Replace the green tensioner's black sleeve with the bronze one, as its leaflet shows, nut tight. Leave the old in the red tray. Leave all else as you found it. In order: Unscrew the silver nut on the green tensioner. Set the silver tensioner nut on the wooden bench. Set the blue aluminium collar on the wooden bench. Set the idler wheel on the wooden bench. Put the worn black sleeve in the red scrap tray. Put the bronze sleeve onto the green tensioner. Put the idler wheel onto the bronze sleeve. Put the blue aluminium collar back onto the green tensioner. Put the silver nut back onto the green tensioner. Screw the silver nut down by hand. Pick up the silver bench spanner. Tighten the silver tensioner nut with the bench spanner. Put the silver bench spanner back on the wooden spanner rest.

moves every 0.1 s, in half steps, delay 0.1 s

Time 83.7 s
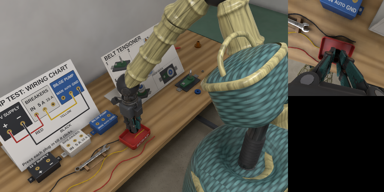C544 R477739454500600500564500577016e548585439

R501548498
R500548500
R500536500
R500522500500500500518
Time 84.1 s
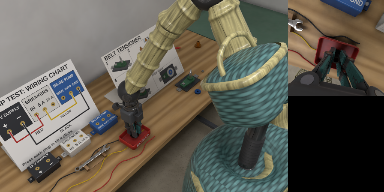C544 R477748454500600500563500578016e541589441

R501510498
hold
hold
hold
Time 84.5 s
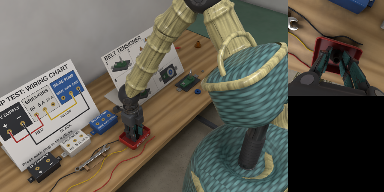C544 R477751454500600500563500578034e538591441

hold
R500480500
R500458500
R502434501
R505420506
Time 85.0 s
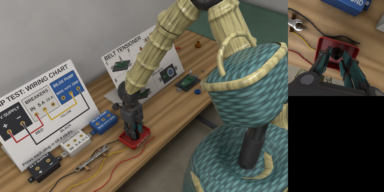C544 R477745454500600500563500578034e542589441

R518426522
R536440540500500500506e578476517
R555466560500502500500
R568488574500504500500
